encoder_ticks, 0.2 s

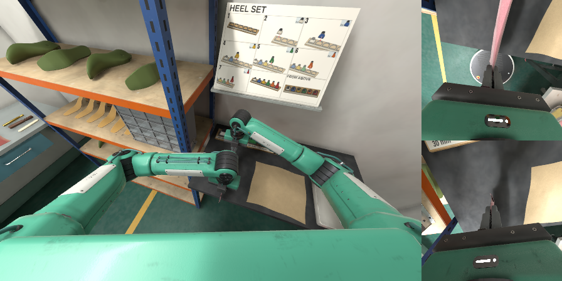R joints 49 28 -58 98 -125 102 76, 571 -132 134, 0 0 -100, -34 -94 0, 2. L joints 55 11 -85 115 57 -102 79, 365 -57 135, 2 0 -100, -33 -94 -1, 2. Torso joints 744. Base. Camera 134 -2 731, 65 -1 -76, -2 -100 0
2606,2370,1386,3166,630,3209,2911,2,2679,2172,1079,3355,2692,890,2952,2,744,0,0,2048

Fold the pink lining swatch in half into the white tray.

2639,2435,1359,3236,693,3208,2896,0,2750,2093,1036,3340,2762,907,3085,4,744,0,0,2048
